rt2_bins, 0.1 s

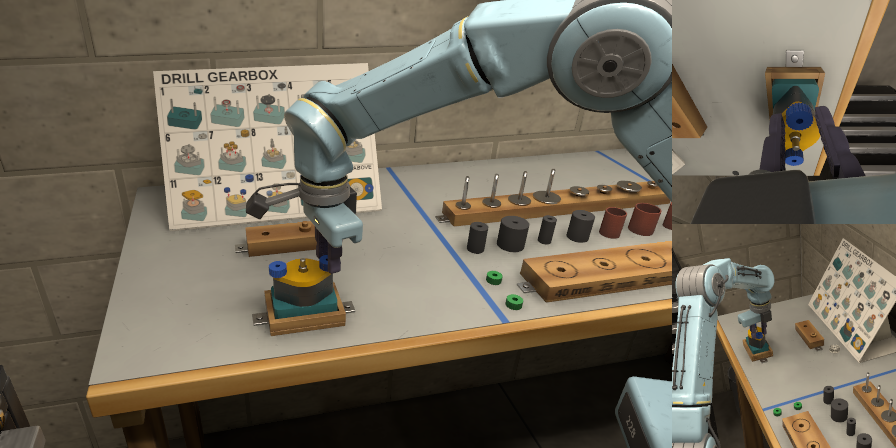R 628 -125 99, 0 0 -100, -58 82 0, 29. Base. Camera 505 486 506, 15 -85 -50, -98 -18 1

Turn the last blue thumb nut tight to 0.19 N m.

0 129 130 128 128 128 171 151 128 128 128
